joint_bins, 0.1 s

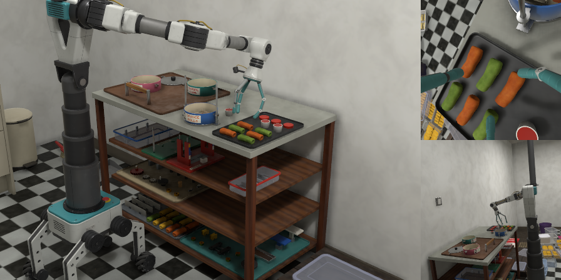R joints 69 67 -84 72 89 -97 9, 431 -607 84, -39 3 -92, 92 -6 -39, 98, tips 0 -55 199, 48 28 199, -48 27 199. Torso joints 428. Base. Camera -1514 -2126 995, 69 61 -39, 66 -75 0

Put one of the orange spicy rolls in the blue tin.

125 126 128 125 128 131 128 143 128 128 128 128 128 128 128 128 128 128 128 128 128
